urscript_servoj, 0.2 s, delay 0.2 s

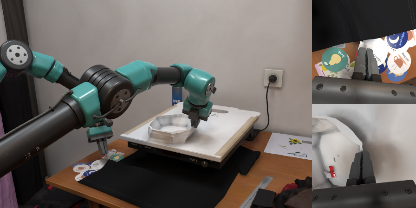R joints -5 67 35 -1 59 -14, 903 -181 192, 33 33 -89, 31 -92 -23, 2. L joints -3 60 74 13 56 -112, 701 131 52, -17 -50 -85, -95 32 0, 2. Camera -8 -841 602, 70 66 -29, 68 -73 -3
servoj([-0.0899, 1.1730, 0.6147, -0.0261, 1.0211, -0.2362]) # right
rq_move(250) # right
servoj([-0.0538, 1.0461, 1.2882, 0.2260, 0.9836, -1.9488]) # left
rq_move(250) # left

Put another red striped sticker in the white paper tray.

rq_move(243) # right
servoj([-0.0549, 1.0366, 1.2847, 0.2248, 0.9969, -1.9446]) # left
rq_move(243) # left
